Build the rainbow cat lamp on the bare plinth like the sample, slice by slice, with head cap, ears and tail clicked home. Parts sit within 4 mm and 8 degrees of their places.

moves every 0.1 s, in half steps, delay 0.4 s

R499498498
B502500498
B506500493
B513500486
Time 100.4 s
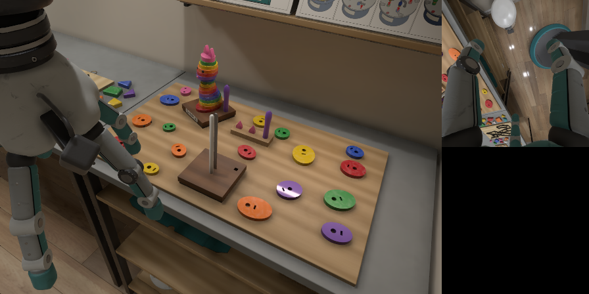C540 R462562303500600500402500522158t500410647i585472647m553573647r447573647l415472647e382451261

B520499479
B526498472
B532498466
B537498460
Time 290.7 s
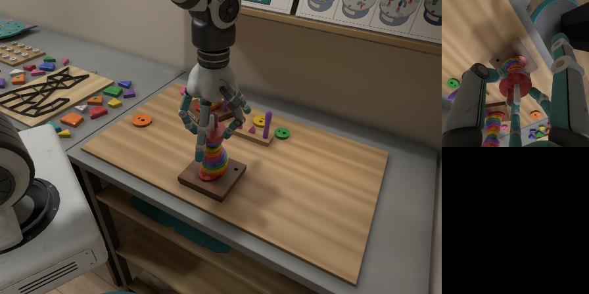C540 R497600384500600499415500552054t500465646i594469644m521528647r480528646l401467640e432481329

Rm501501500r499501500
Rt500495500i501500499m503504500r497504500l499500499
Rt500492500i510497493m505507500r495507500l493498495
Rt500491500i514495490m506508500r494508500l490497492
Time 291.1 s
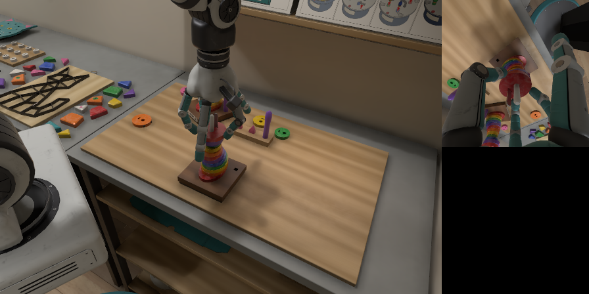C540 R497600384500600499415500552057t500463646i594469644m522529647r479529647l401467640e432481329

Ri515495489m504506499l489497491
Ri511497491
Ri507498494l493498494
Rl496499497
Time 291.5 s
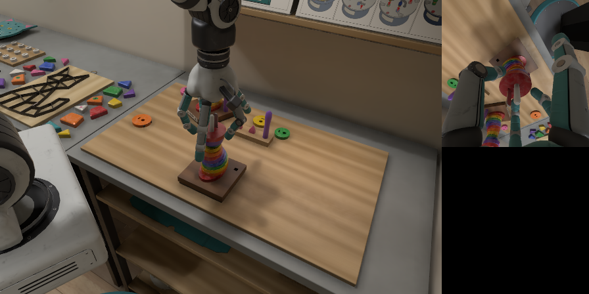C540 R497600384500600499415500552065t500459647i595469642m524533647r476532647l400467639e432481329

Rl496499496
R499488498
R497468503500496500500l498499498
R493450514500492500500
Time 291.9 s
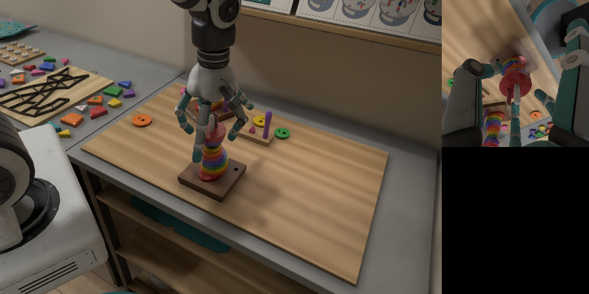C540 R497600384500600499415500552078t500453647i610464631m528538646r472538647l391465633e432481329

R485440530500488500500
R474448546500484500500
R460464558502480499500
R448490566500476500500
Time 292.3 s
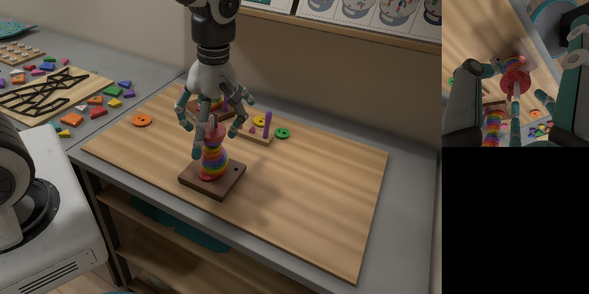C540 R496597384500600499414500551079t500453647i612464630m528538646r472538647l388464630e430481328

R436514569501470502500
R431534567501466502500
R429542563503466501500
R430548560503466501500
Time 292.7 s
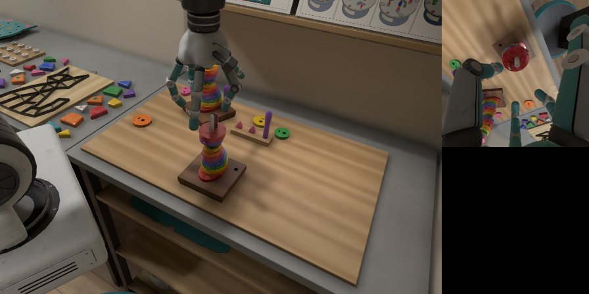C540 R491586394501600499409501541079t500452647i612464630m528538646r472538647l387463629e427480327

R433552557503464501500
R435554556503464501500
R435554556501464502500
R435558556500464500500
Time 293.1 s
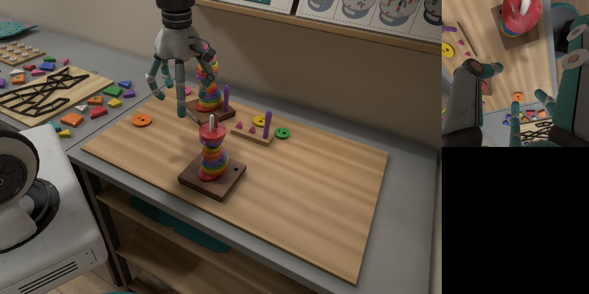C540 R476592409500600499402501518079t500452647i612464630m528538646r472538647l387463629e429481333

R436562558503466501500
R440562554503470501500
R448562551503474501500
R453560544503478501500
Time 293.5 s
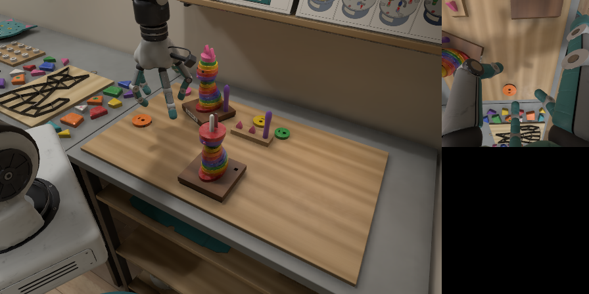C540 R462604422500600499400500491079t500452647i612464630m528538646r472538647l387463629e431484344

R462554534503484501500
R473544523503490501500
R482536514502492499500
R490524507
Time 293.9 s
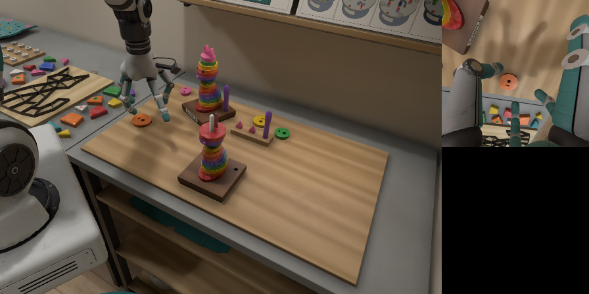C540 R449618435500600500405500468079t500452647i612464630m528538646r472538647l387463629e431489359

R496510502
hold
hold
hold
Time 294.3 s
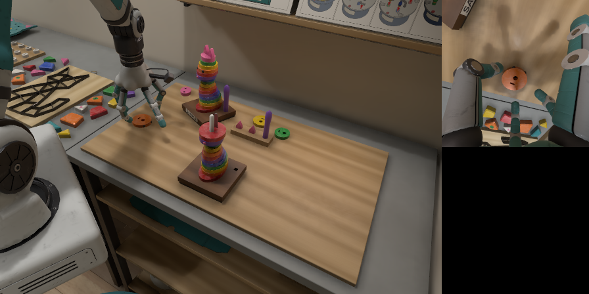C540 R442629441500600500409500459079t500452647i612464630m528538646r472538647l387463629e430494369

R499512498501506502500t500503500m498498500r502497500
R499524498499510503500t500507500m496495500r504494500
R501524497t500510500m494492500r506491500
R501514497t500511500m493491500r507490500
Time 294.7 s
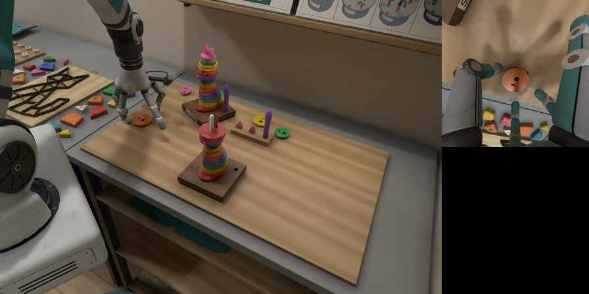C540 R442630441501600500409501458079t500452647i612464630m528538646r472538647l387463629e430495370

R498508496t500511500m493491500r507490500
R498504496t500505500m494492500r504496500
Rt500499500m499499500r501500499
Rt500505498m499498499r503496498l501500501
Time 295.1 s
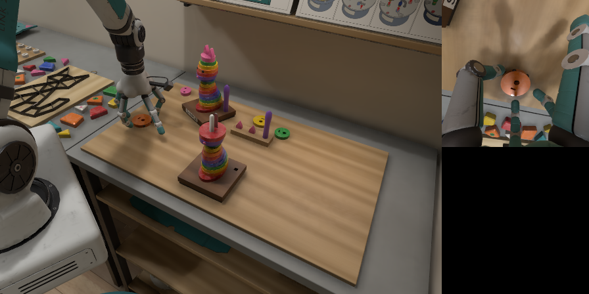C540 R442634441499600500407499462068t500459647i612464630m525535646r475534647l387463629e430497372

R501502497t500509496i495502504m497496497r505493497l503501503
Rt500512496i494502505m495493497r506491497l506502506
Ri494502505l507502506
R500498496i494502505l507502506
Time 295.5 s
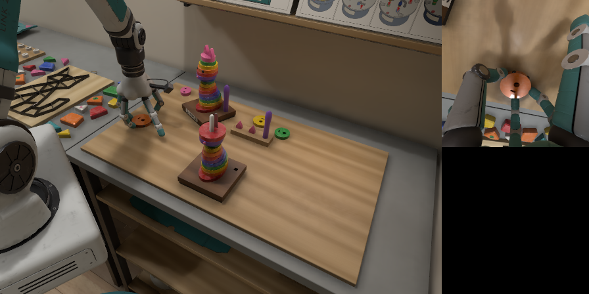C540 R442635441499600500407499463055t500464647i612464630m521529647r479528647l387463629e431497373

R504482494500504500500i494502505l506502505
R509462490499506498500i494502504l506502505
R517442478499512498500i494502504
R527430467502522499500i493502504
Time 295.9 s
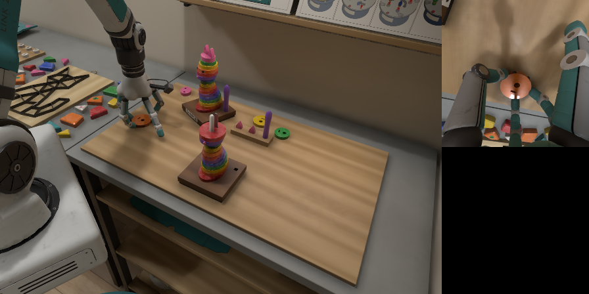C540 R442636441499600500407499462053t500466646i607466634m520529646r480528647l393465634e431498373

R539422455500530500500i493502504l502501501
R548420449500536500500i493502504
R549420447500542500500i493502504
R548422445500546500500l504501502
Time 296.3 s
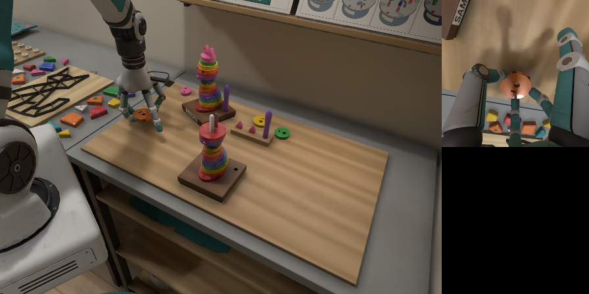C540 R445627438500600500405500469053t500466646i600468639m520529646r480528647l399467639e430494368

R551426446498548501500i496501502l505502503
R553428445498548501500
R553430445499550498500l505502503
R552432443499550498500
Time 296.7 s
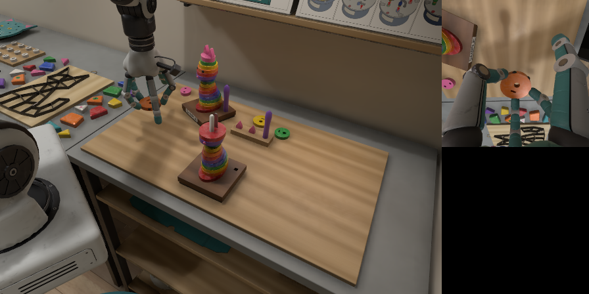C540 R455610428500600501400500498053t500466646i592470644m520529646r480528647l401468640e431486351

R554434442498548501500
R556436442498548501500
R558438438499548498500
R559442436499546498500
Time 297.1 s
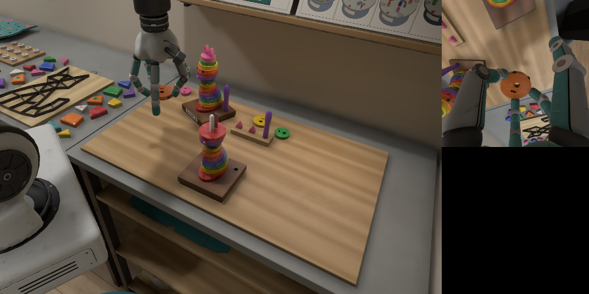C540 R466594416500600501406500535053t500466646i589471645m520529646r480528647l406470643e429482337

R562452432498542501500
R565464433498538501500
R562482437499530498500
R554498444499522498500
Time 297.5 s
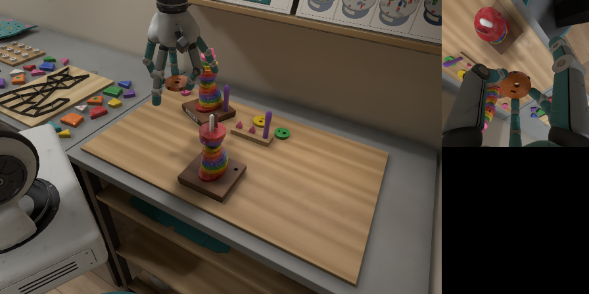C540 R478581403500600501425499566053t500466646i589471645m520529646r480528647l408470644e425480326

R542512456498516501500
R531518470500510500500
R514512483499504498500
hold
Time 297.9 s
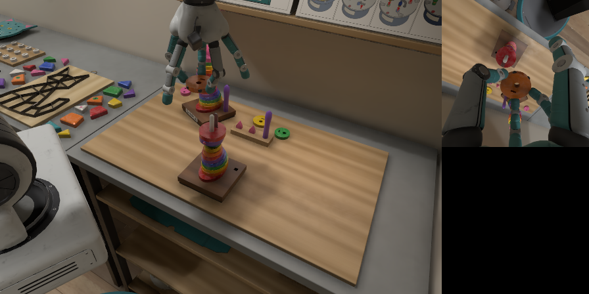C540 R491575389500600501445499583053t500466646i589471645m520529646r480528647l408470644e422480321

hold
hold
R502512499499502498500
R502524499497502497500
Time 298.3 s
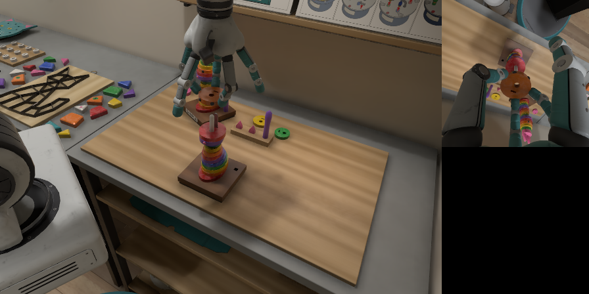C540 R497578384500600500450500587053t500466646i589471645m520529646r480528647l408470644e423480322

R502530499497502499500
R501530497
R501524497
R501518497
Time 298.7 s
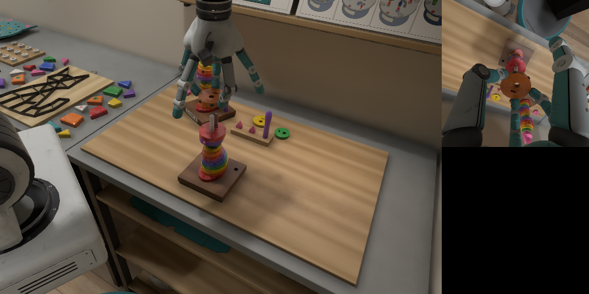C540 R497580384501600500451501587053t500466646i589471645m520529646r480528647l408470644e424480323

R499516498
R499514498
R498514496
R500516496
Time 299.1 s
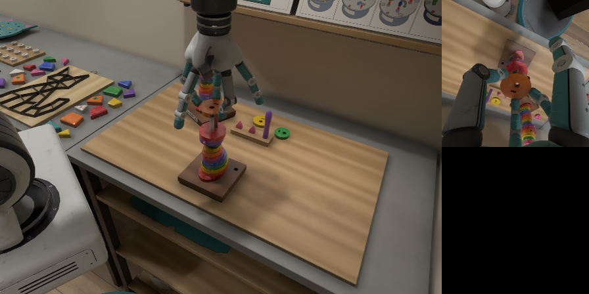C540 R497586384501600499451502587053t500466646i589471645m520529646r480528647l408470644e426480325

R501526497
R499534498
R499532498
R499522498
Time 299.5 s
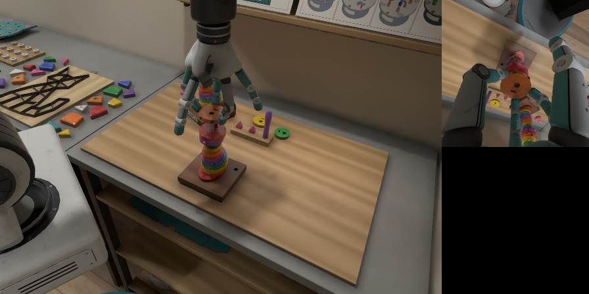C540 R497589384501600499451502587053t500466646i589471645m520529646r480528647l408470644e427480326

R501512497
hold
hold
hold
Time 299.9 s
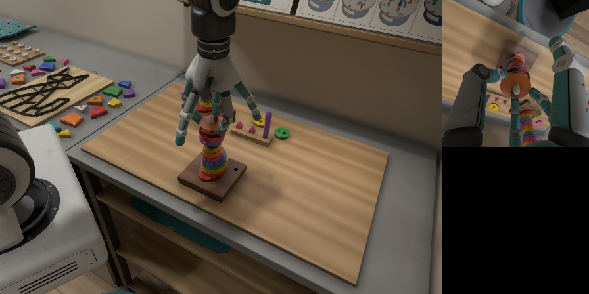C540 R497596384501600499451502587053t500466646i589471645m520529646r480528647l408470644e430481328

Rt500491501i505499497m503505501r497504500l498499498
Rt500491502i506498497r496505502l497499498
Rt500491502i506498497m504505502
Rt500491501i506498497m504505501r496505501l495498497
Rt500490501i505498497m504505501r497504501l495498497
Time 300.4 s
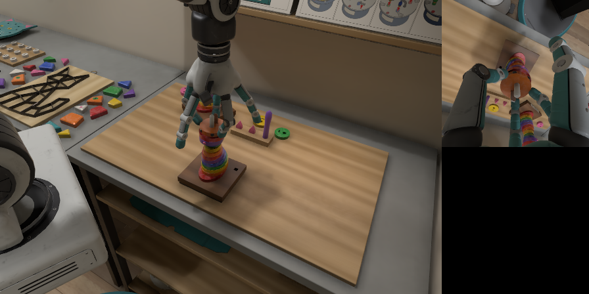C540 R497597384501600499451502587053t500466646i589471645m520529646r480528647l408470644e431481329

Rt500490501m504504501r498504500
Rt500490500i503499498m504504500r498504500l496499497
Rt500490500i503499498m503504500r498503500l497499498
Rt500490500i503499498m503504500r498503500l497499498
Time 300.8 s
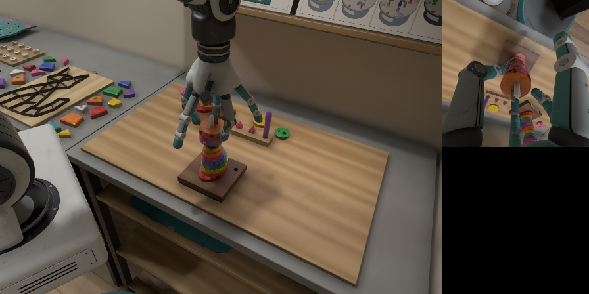C540 R497597384501600499451502587070t500454648i596469641m524534648r475533649l404469642e431481329

Rt500490500i503499498m503504500r497503500l496499497
Rt500490499i502499498m503504500r497503500
Rt500490499i502500498m503504500r498503500
R499494498t500479495i506498495m505508499r495507499l493498494
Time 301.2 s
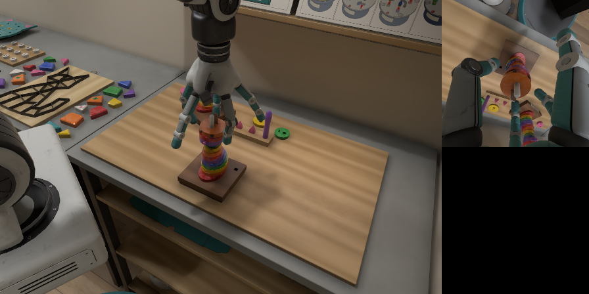C540 R497597384501600499451502587085t500442649i600467639m529539648r473537649l400467639e431481329

R503478503500502500500t500479495i508498494m505508499r495507499l492497494
R509464511500506500500t500480494i508497493m505507499r495507499l493497493
R519464529500512500500t500481492m504505499r495508499
R531474548500518500500t500484493i503499497r495507499
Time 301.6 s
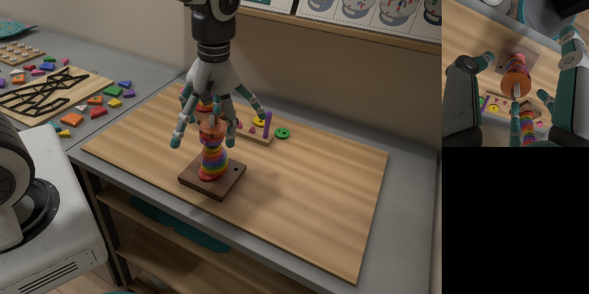C540 R497597384501600499451502587100t500429648i602467637m532543648r470540649l397467636e431481329

R543494566500526500500t500487494m502502499
R550516577500534500500t500492496
R550536577500540500500t500493497
R547550574502542499500t500494497
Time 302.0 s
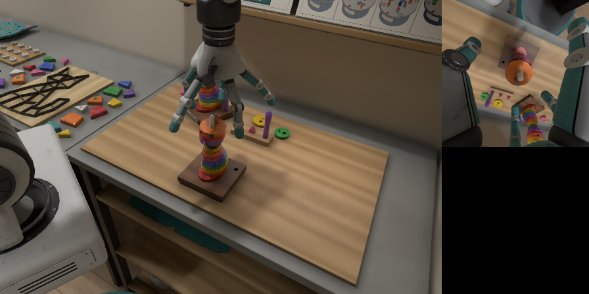C540 R500590389501600499457502590130t500403640i610464630m537551647r465549648l390464630e431481329

R544558568502542499500t500494496
R542562563502542499500t500494496
R541566561502542499500t500494496
R538568560502540499500t500495496
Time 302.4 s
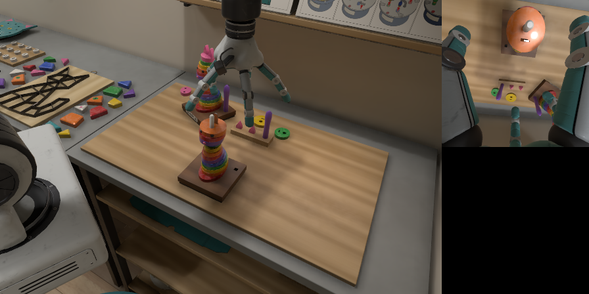C540 R511595405500600497482503598143t500391635i611464630m538552646r462553647l391464631e444485342

R536568554502536499500t500495496
R534566549501532497500t500496496
R529560542501526497500t500500499
R523552534502518499500t500501500
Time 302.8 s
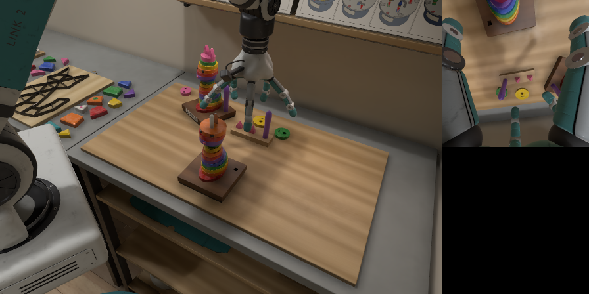C540 R520610420499600497514503599148t500384630i611464630m538553646r462553647l391464631e457495356

R516540523502512499500
R511532515502508499500
R502516506
R500504500
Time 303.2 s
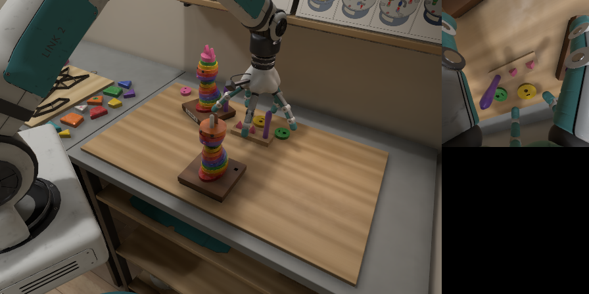C540 R527624431499600497536503593150t500381627i611464630m538553646r462553647l391464631e466508368

hold
hold
R500512496500496500500
R501524493500492500500
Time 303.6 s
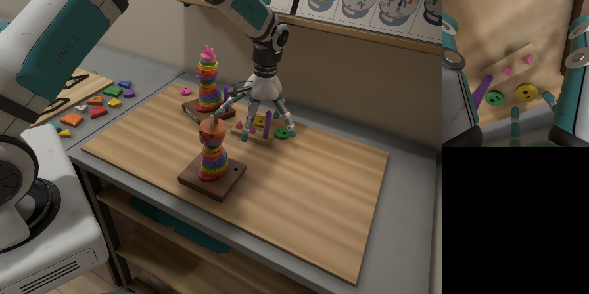C540 R529630434499600498541502591150t500381627i611464630m538553646r462553647l391464631e470514372

R499524494
R500514496
R499508498
R499504498
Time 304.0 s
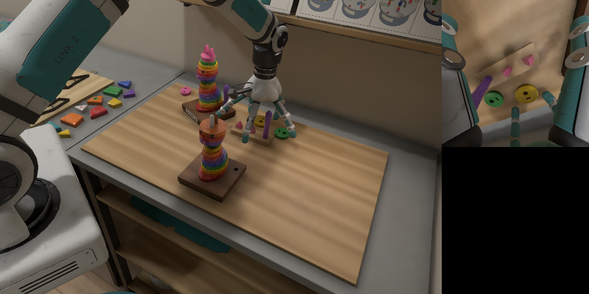C540 R529632434499600498539502592150t500381627i611464630m538553646r462553647l391464631e470515372

R499502498
hold
Rr500502499
Rm500501500
